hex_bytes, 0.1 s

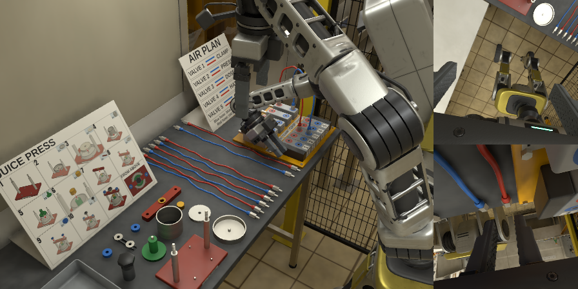R 217 894 1153, 65 61 -45, 57 0 82, 22. L 64 389 667, 0 100 0, 35 0 93, 110. Base. Camera 952, 0 60 80, 100 0 0

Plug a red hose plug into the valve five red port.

8267FD85E8177FF810CDC800800800800800800000800800800
